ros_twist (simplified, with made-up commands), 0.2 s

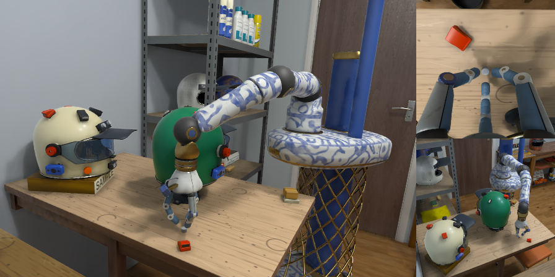R 645 188 36, 0 0 -100, 7 -100 0, 26, tips 0 -21 147, 18 10 146, -18 10 146. Base. Camera 928 875 429, -44 -87 -21, -90 44 5

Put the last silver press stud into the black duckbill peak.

twist: {linear: {x: -0.002, y: 0.000, z: -0.072}, angular: {x: 0.00, y: 0.00, z: 0.00}}
gripper: {position: 0.026}
thumb: {thumb_x: 0.000, thumb_y: 0.000, thumb_z: 0.000}
index: {index_x: 0.000, index_y: 0.000, index_z: 0.000}
middle: {middle_x: 0.000, middle_y: 0.000, middle_z: 0.000}
cmd_vel: {linear: {x: 0.000, y: 0.000}, angular: {z: 0.00}}
